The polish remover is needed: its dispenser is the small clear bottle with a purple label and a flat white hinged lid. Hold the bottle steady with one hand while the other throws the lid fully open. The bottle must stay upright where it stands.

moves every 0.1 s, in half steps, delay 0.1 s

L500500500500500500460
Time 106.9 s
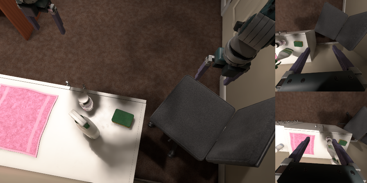C569 R432645357500600500599500483080e414584410 L567642311500600500599500483080e598577357

R502502496497498500500 L487502502497502502460
R503506488490492497500 L466504505492508506460
R505510481485486496500 L438506512486514511500
R505514474478482494500 L418508517480518513460
R507516467475480494500 L402510519476520515460
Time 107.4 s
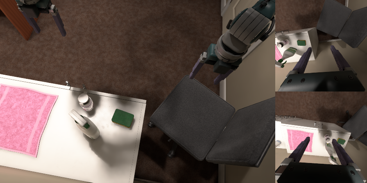C569 R433647354503600491600496491080e413583412 L557643313494599492597504475059e597580359

R509518466471476492500 L391512522475522519460
R512518463471476492500 L387512523473524521460
R512518463471476492500 L388510525473524521460
R514516462471476492500 L387508523472524519500
R513516465470476490500 L388508525473524518500
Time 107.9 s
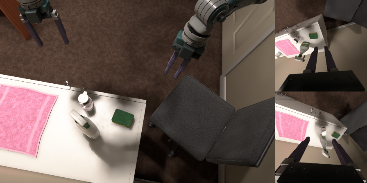C569 R436652344514594468598490515080e414583416 L527646319474592472588511453009e592588364

R512516466470476490500 L387508526473524518500
R513514468471476492500 L387508526473524521500
R513514468471476492500 L388508525473524521500
R515512466470476493500 L388508525472524519500
R513512468468476491500 L387508526472524519500
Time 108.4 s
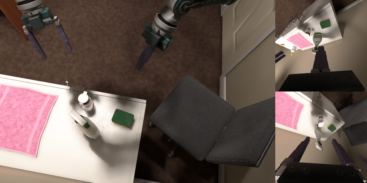C569 R439655336529582451592490537080e414583416 L500648325453579459575511435000e581597369

R514512469471476492500 L388508528473524518500
R511512469471476492500 L388506528473524518500
R510512470471476495500 L388506528473524518500
R511512472471476495500 L391508528475524519500
R512510473472476493500 L398508527475524519500
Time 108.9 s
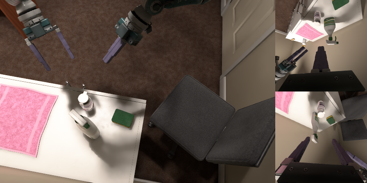C569 R442659329544567440583495556080e416587412 L473650332434560455559505419000e566603375

R513508478475480494500 L413506524476520515500
R511506482479484496500 L427506520481516512500
R509504488488488497500 L454504512489510508500
R502502493493494498500 L481504505
hold
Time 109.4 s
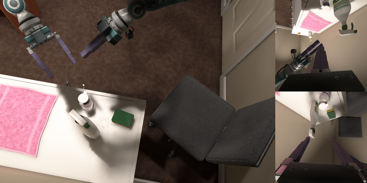C569 R444660326553557438576500565080e423593407 L460651336425550456551500414000e555605379

R500500500
L500500500
hold
R500506500 L500506500e503504490
R500514500e498514501 L500516500e503514490
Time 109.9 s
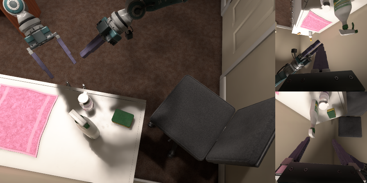C569 R444660326553557438576500565080e424594407 L460651336425550456551500414000e555605379

R500526500e498524501 L502526499e502526493
R500534500e498534501 L500534500e502536499
R500544500e500544500 L500544500e500542500
R500554500e505550496 L500554500e497548502
R500560500e508552494 L500558500e495548504
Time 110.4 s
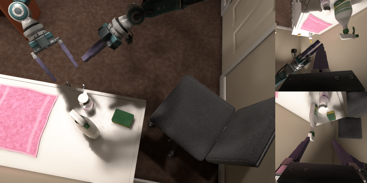C569 R444669326553557438576500565080e424602407 L460660336425550456551500414000e555613378

R500554500e505550496 L500554500e497548502
R498546501e500546500 L500548500e500546500
R498544501e498544501 L500546500e500546500
R500548500e500546500 L500546500e500546500
R500550500e502548499 L500548500e498548501
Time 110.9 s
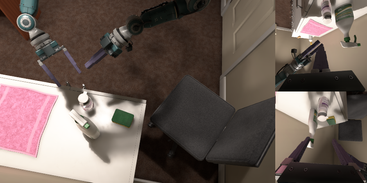C569 R444683326553557437576500565080e424614406 L460674336425550456551500414000e555624379

R500546500e498548501 L500546500e500548500
R500546500e498546501 L500546500e500548500
R500546500e498546501 L500546500e502548499
R500548500e500548500 L500548500e500548500
R500548500e500548500 L500548500e500548500
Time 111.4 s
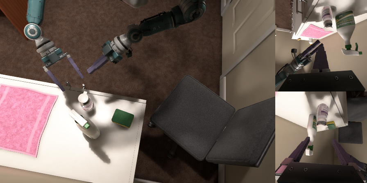C569 R444694326553557437576500565080e424626407 L460685336425550456551500414000e555636379

R500546500e498546501 L500546500e502548499
R500546500e498546501 L500546500e502548499
R500546500e498548501 L500546500e502548499
R500550500e502550499 L500550500e498548501
R500548500e502548499 L500548500e500548500
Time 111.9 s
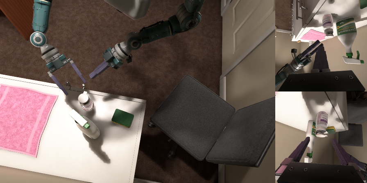C569 R444706326553557438576500565080e424637407 L460697336425550456551500414000e555648379

R500548500e500546500 L500548500e500546500
R500546500e500546500 L500546500e500546500
R500546500e500546500 L500546500e500546500
R499546498e500546500 L500546500e500546500
R500544500e498546501 L500544500e502546499
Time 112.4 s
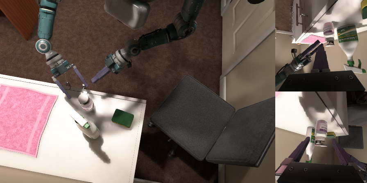C569 R444717326553557437576500565080e424649406 L460708336425550456551500414000e555659379

R500538500e496542505 L500538500e503546498
R498530501e492536509 L500530500e506542495
R498520501e494524505 L500520500e505528496
Le502512499
hold
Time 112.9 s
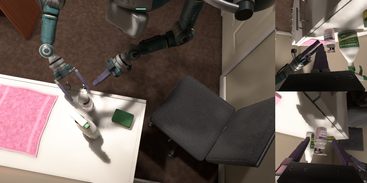C569 R444722326553557438576500565080e423656408 L460713336425550456551500414000e556667378

hold
R503502498
R507510490
R515520481
R524530469
R531536461
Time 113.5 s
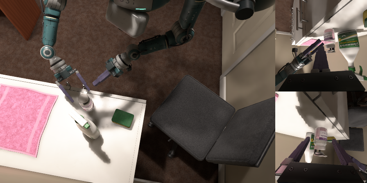C569 R446724323553557437576500565080e426658403 L460713336425550456551500414000e556667378

R531536461
R527532467
R520524477
R514514485
R507508492
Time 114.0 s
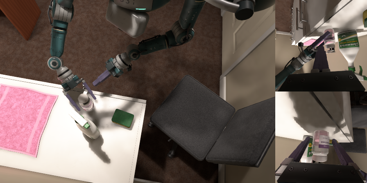C569 R453732315553557438576500565080e433661393 L460713336425550456551500414000e556667378

hold
hold
R500500500501500502495
hold
R498500501500500500495
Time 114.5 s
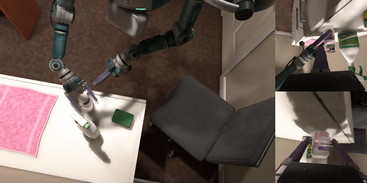C569 R453732315553558438576500565080e433661392 L460713336425550456551500414000e556667378

hold
R500500500500500500495
hold
R500500500500500500495
hold
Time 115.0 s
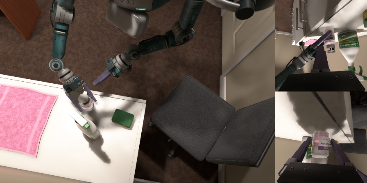C569 R453732315553558438576500565066e433661393 L460713336425550456551500414000e556667378

R500500500500500500495
hold
R500500500500500500495
hold
R500500500500500500495
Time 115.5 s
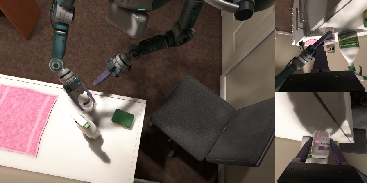C569 R453732315553558438576500565057e433661393 L460713336425550456551500414000e556667378

hold
R500500500500500500495
R500500500500500500504
hold
hold
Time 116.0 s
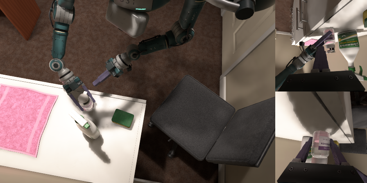C569 R453732315553558438576500565057e433661393 L460713336425550456551500414000e556667378

L490500490
L480502480
L467502470502502499500
L465502464
L466500465
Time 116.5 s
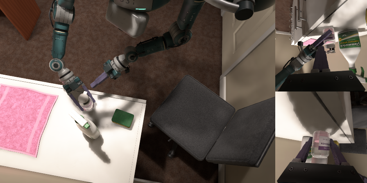C569 R453732315553558438576500565057e433661393 L455714331425550457550500413000e550666373

L475498474
L486492485
L494484492
L499476496
L499470496
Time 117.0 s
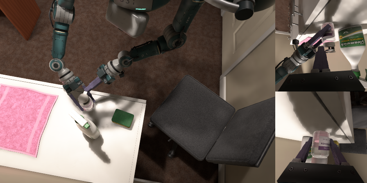C569 R453732315553558438576500565057e433661393 L451711327425551457550500413000e547664369

L498466494
L495462486
L494460479
L493462470
L491468464
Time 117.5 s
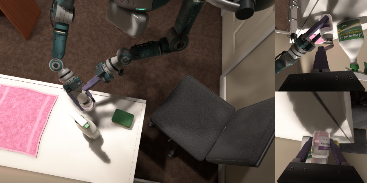C569 R453732315553558438576500565057e433661393 L450702323425551457550500413000e548662364

L489474458
L489484456
L490492457
L491500464
L490502470
